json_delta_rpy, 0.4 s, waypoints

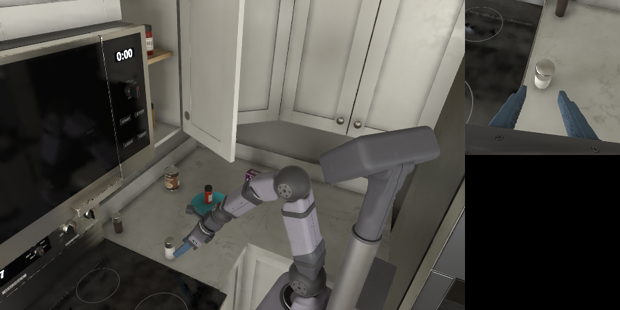R 518 34 68, 55 14 -82, 25 -97 0, 61. Camera -100 659 996, 48 -71 -51, -81 -58 5

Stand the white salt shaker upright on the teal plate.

{"arm": {"position": {"x": 34.3, "y": 9.1, "z": -14.1}, "rotation": {"roll": -0.1, "pitch": -0.2, "yaw": -0.6}}}
